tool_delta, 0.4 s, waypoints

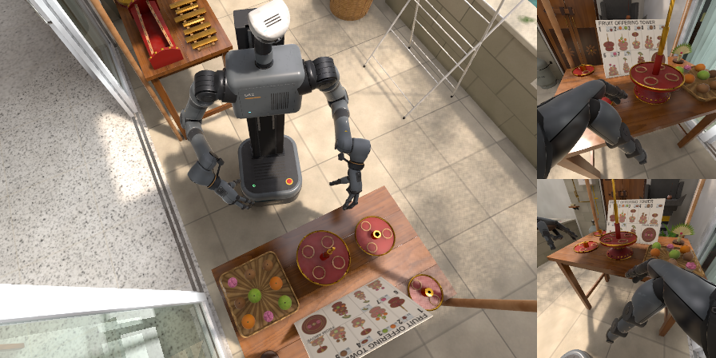R -135 1195 409, 55 79 28, 45 0 -89, 96, tips 17 -13 122, 29 106 123, 6 107 125, -13 41 67. L 271 1194 394, -52 81 -26, -45 -1 89, 96, tips 17 13 122, 29 -106 123, 6 -107 125, -13 -41 67. Base. Camera 1335, -2 93 37, 100 3 0

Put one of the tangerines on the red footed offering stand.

R500501500500500500500t500500500i500500500m500500500r500500500 L500499501500500500500t500500500r500500500 B568503543
